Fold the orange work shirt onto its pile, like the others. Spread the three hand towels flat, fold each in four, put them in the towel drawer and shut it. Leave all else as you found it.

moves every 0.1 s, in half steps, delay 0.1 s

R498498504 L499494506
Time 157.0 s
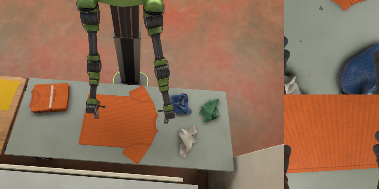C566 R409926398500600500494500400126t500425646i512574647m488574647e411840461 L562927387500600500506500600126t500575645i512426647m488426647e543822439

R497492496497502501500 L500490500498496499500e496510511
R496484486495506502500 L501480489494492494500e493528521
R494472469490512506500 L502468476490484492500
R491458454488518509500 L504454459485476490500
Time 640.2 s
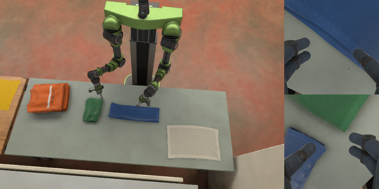C566 R411912426498598482454515587050t500467646i512534647m488534647e451901512 L506926410500600493412497453067t500543646i512459647m488459647e558901495

R466474500496494503500t500500499 L398512495500528500500
R467474498496494503500t500500499i500499500m500498500 L398512495500528500500t500499500
R467476498m500499500 L398512495500526500500
R467474498497496501500t500504500i500497500m500497500 L396512494500526500500t500499500i500501500
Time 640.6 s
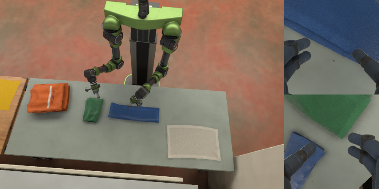C566 R405907426497598480451516585049t500467645i512533647m488533647e447901507 L487928409500600493405498469065t500542645i512459647m488460647e551900486

R466476500497494501500t500502501 L396512494500526500500
R469474499496494503500t500505499i500495499m500495499 L398512495500528500500t500496500i500503500m500503500
R469476499496494503500t500501501i500498500m500498500 L398512495500528500500t500499500i500500499m500501500
R469474499496496503500t500504499i500497499m500497499 L399512493501528498500t500495500i500503500m500503500
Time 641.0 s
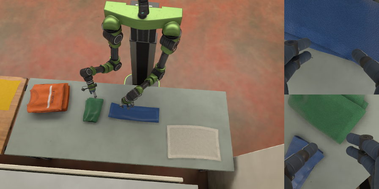C566 R399903425497597478448518583042t500471645i512529646m488529646e442900503 L469931408500600493401499486061t500539645i512461647m488461647e542897477

R466474500496496503500t500499500i500500501m500500501 L399512493501526498500t500499500i500501500m500501500
R467474498497494501500t500499500i500499500 L398512495500526500500t500501500
R469476499497494501500t500499500i500501500m500501500 L401512494500526500500t500502500
R475480500497496501500t500500501i500499500m500499500 L416510495500522500500
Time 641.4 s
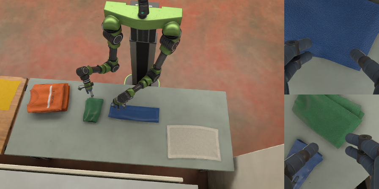C566 R393899424498597476445519581042t500470645i512529646m488529647e437899498 L450934406500600494400500502060t500539645i512462647m488462647e529891469

R481482501 L437506498500518500500
R490488501499498502500 L466502500
hold
L499498502
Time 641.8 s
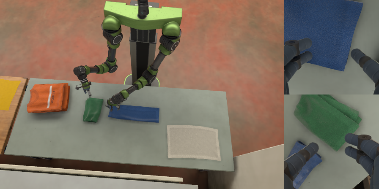C566 R390897424497597475444519580041t500471646i512528647m488528647e434899497 L441935406500600494400501510061t500539645i512462647m488462647e523887465

hold
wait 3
R504498502
hold
L504498500
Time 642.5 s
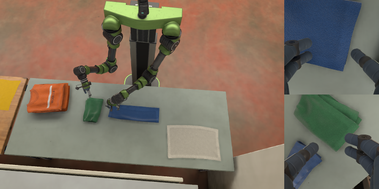C566 R390897424497597475443519580040t500471646i512528647m488528647e434899497 L441935406500600494400501510061t500539645i512462647m488462647e523887465

R504498502
hold
hold
L503506504
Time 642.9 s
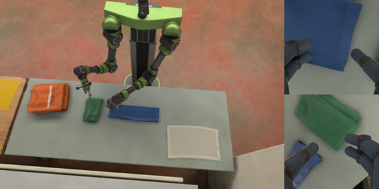C566 R390897424497597475443519580040t500471646i512528647m488528647e434899497 L442935406500600494400501510061t500539645i512462647m488462647e523887465

L504514502
L505526503
L506532501
L508538502
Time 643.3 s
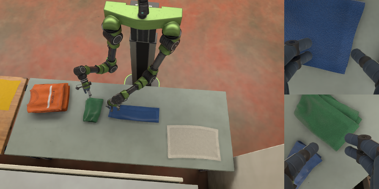C566 R390897424497597475443519580040t500471646i512528647m488528647e434899497 L442939406500600494400501510061t500539645i512462647m488462647e524888466

L508538502
L508532502
L505524503
L504514502
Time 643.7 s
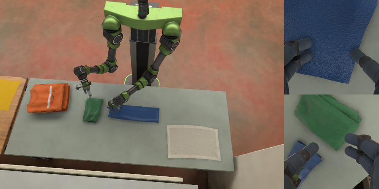C566 R390897424497597475443519580040t500471646i512528647m488528647e434899497 L443945406500600494400501510061t500539645i512462647m488462647e525888466

hold
hold
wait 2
L502504501
L502506501
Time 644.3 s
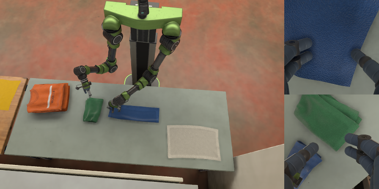C566 R390897424497597475443519580040t500471646i512528647m488528647e434899497 L443946406500600494400501510061t500540645i512462647m488462647e525888466

hold
L504504502t500495500i500503500m500503500
L506506501t500485498i500511499m500511499
Lt500476495i500519497m500519497
L508506502t500472492i500523495m500523495
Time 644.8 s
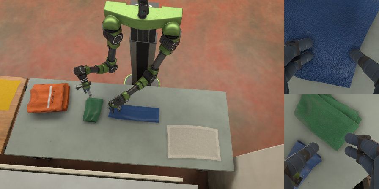C566 R390897424497597475443519580040t500471646i512528647m488528647e434899497 L444946406500600494400501510049t500532645i512466646m488466646e525888466

L508506502t500477492i500521495m500522495
L508504502t500489497i500513498m500513498
L509502500t500497501i500506500m500506500
L509502500t500506504i500497502m500498502
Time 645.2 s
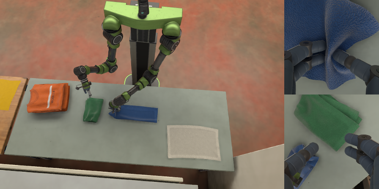C566 R390897424497597475443519580040t500471646i512528647m488528647e434899497 L445947406500600494400501510009t500511639i512485643m488484643e526889466

L509504500t500511505i500493503m500494503
L511506501t500513505i500491503m500492503
L511508501t500509504i500494503m500494503
L511510501t500506503m500494503
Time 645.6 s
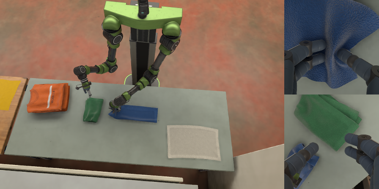C566 R390897424497597475444519580040t500471646i512528647m488528647e434899497 L445947405500600493400500510022t500520644i512481645m488482644e526889466

L511510501t500503501i500498501m500496502
L512510502t500492498i500506499m500504500
L512508502t500481493i500514496m500512497
L512508502t500475489i500518493m500517494
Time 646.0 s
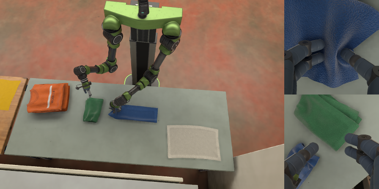C566 R390897424497597475444519580040t500471646i512528647m488528647e434899497 L446947405499600493400500510020t500520644i512483645m488483645e527889467

L512506502t500479490i500516493m500516494
L512506502t500483492i500514495m500515495
hold
L508506502
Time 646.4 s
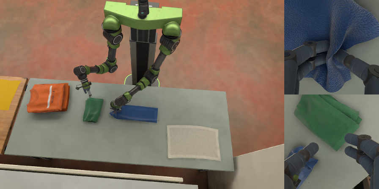C566 R390897424497597475443519580040t500471646i512528647m488528647e434899497 L448947405500600494400500510005t500511641i512490643m488488643e528890467

hold
Lt500483492i500513495m500514495
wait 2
L509494500501502503500t500482492
L513480500
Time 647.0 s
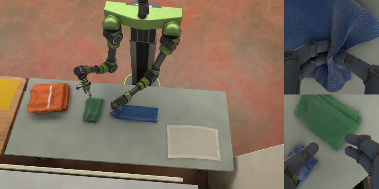C566 R390897424497597475443519580040t500471646i512528647m488528647e434899497 L448947405499600494401500510005t500512642i512491644m488489644e528890467

L522458498501502507500m500514494
L529440497499500511500t500482491i500513494m500515494
L539432496500500513500t500482491i500514494
L546434495501500514500
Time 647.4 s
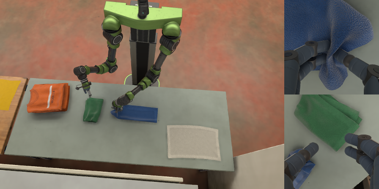C566 R390897424497597475443519580040t500471646i512528647m488528647e434899497 L453938404494600494401494511005t500511642i512490644m488488645e533892469

L550436496502500517500
L553440495502500517500
L556442494502500517500
L559446496502500517500t500481491
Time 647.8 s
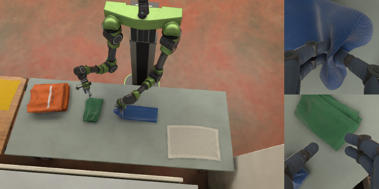C566 R390897424497597475443519580040t500471646i512528647m488528647e434899497 L461927403483598495402484510005t500511642i512491644m488488645e539895471

L562450495503500520500
L566458495503500520500m500516493
L572462494502500522500
L574466495502500522500
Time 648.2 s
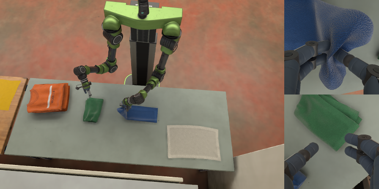C566 R390897424497597475443519580040t500471646i512528647m488528647e434899497 L472919402471596496405472510005t500511643i512491644m488489645e546897474

L575470493502500522500
L576474494504500523500i500514494
L578484495503500524500
L579494493503500524500
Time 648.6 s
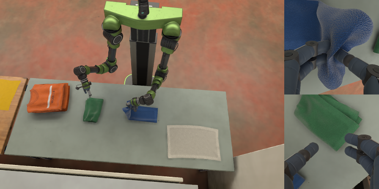C566 R390897424497597475443519580040t500471646i512528647m488528647e434899497 L485914401458591498410458509005t500511643i512491644m488489644e552898477

L578510495503500524500
L576520494503500524500t500480490
L576528494502500526500
L572530494503500524500
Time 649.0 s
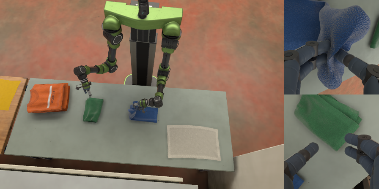C566 R390897424497597475443519580040t500471646i512528647m488528647e434899497 L499917399444583499417445509004t500511643i512491644m488489644e557899482

L562526495502500522500
L547520498503500515500
L528512499
hold
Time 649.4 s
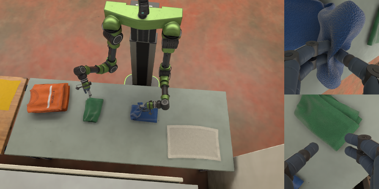C566 R390897424497597475443519580040t500471646i512528647m488528647e434899497 L508921398436577500424436508004t500511643i512491644m488489644e559900483

hold
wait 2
L501498503499500502500
hold
hold
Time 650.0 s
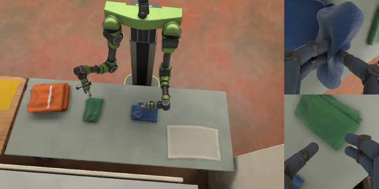C566 R390897424497597475443519580040t500471646i512528647m488528647e434899497 L508921398436577500424436508004t500511643i512491644m488489644e559900483

hold
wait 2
L509506500501500503500
L517512498499500506500
L530520496501500510500
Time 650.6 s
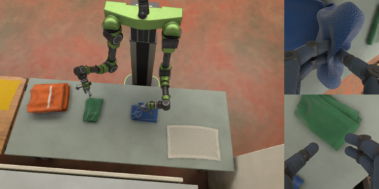C566 R390897424497597475443519580040t500471646i512528647m488528647e434899497 L509922398434575500425435508004t500511643i512491644m488489644e560900483

L537526495502500513500
L541532495501500514500
L543534496500500516500
L543534496500500516500
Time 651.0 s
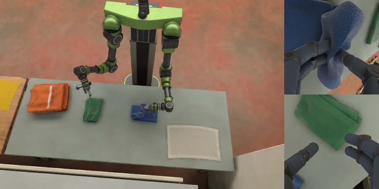C566 R390897424497597475443519580040t500471646i512528647m488528647e434899497 L516927397428570501431428507004t500511643i512491644m488489644e561899481

L544534494500500516500
L542534493502500517500
L540534494502500517500
L533530498501500514500
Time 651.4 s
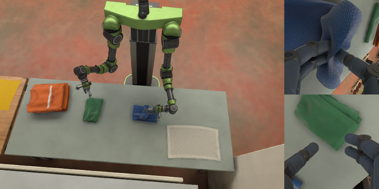C566 R390897424497597475443519580040t500471646i512528647m488528647e434899497 L523933396421561502439421506004t500511643i512491644m488489644e563899478

L526524498500500512500
hold
L506504501
L502500501
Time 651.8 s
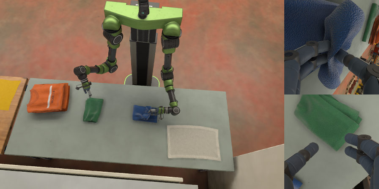C566 R390897424497597475443519580040t500471646i512528647m488528647e434899497 L526937395418557502443418506004t500511643i512491644m488489644e564898475

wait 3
L502496501
L504492500t500487494i500508497m500510497
L506488501499500497500t500505500i500492501m500494501
L506484501499500493500t500508502i500490502m500492502
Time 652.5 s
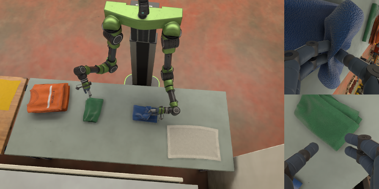C566 R390897424497597475443519580040t500471646i512528647m488528647e434899497 L527936395418558502442419506006t500512643i512490644m488488645e565898475

L509480500500500488500t500518502i500481502m500483501
L513476500499500486500t500511502i500489502m500490501
L521474500497500480500t500513501i500487501m500487501
L528474499497500476500t500515500i500485500m500485500
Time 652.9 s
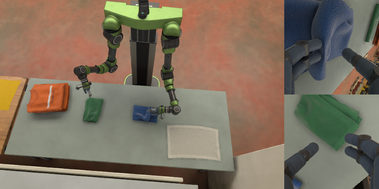C566 R390897424497597475443519580040t500471646i512528647m488528647e434899497 L529932395424565501435424507036t500527645i512475647m488474646e564898477

L539476499497500469500t500520500i500480500m500480500
L547478498497500464500
L548478496496500461500t500509500
L540480497497500464500
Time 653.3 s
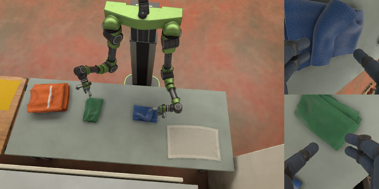C566 R390897424497597475443519580040t500471646i512528647m488528647e434899497 L537928394439579500421439508073t500546646i512456647m488456647e565898477

L526486498497500476500
hold
L504498502
hold
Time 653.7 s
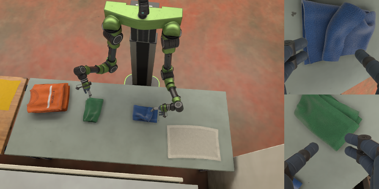C566 R390897424497597475443519580040t500471646i512528647m488528647e434899497 L540927394448585499415448509074t500546646i512455647m488455646e565898476

hold
hold
hold
L499500502
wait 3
L494502503499500493500t500501500i500498500m500499500
L485506506497500485500t500504500i500496500m500497500
L474510506494500474500
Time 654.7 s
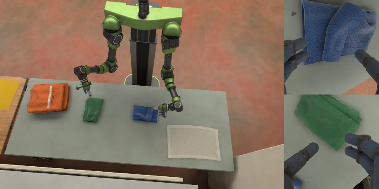C566 R390897424497597475443519580040t500471646i512528647m488528647e434899497 L539928394451587498413452509076t500547646i512454647m488454646e564898477

L467514507493500467500t500504500i500496500m500496500
L462516507493500462500t500503500i500497500m500496500
L462516507493498459500t500504500i500496500m500496500
L461518508493498459500m500496500
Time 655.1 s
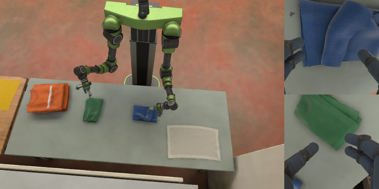C566 R390897424497597475443519580040t500471646i512528647m488528647e434899497 L533931395472596495404473511085t500551646i512450647m488450647e561899480

L464518508493498459500
L466520509494500460500
L467522510494500460500i500499500
L472528510493500462500
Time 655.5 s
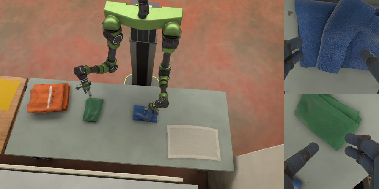C566 R390897424497597475443519580040t500471646i512528647m488528647e434899497 L527935396497600491401498511089t500553646i512448647m488447647e558900482

L479532509494500465500
L492534507497500473500
L500532504498500483500
L504520502
